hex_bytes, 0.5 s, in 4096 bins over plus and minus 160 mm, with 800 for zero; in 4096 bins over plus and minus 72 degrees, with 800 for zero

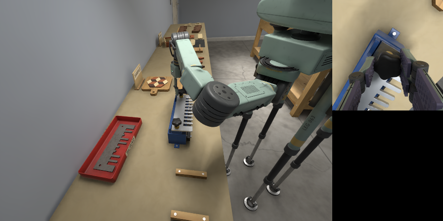R 44 432 664, 0 100 0, 92 0 39, 36. Base. Camera 565, -5 65 76, 100 8 0

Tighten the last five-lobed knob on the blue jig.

8077FB8038007FEE6CC60800800800
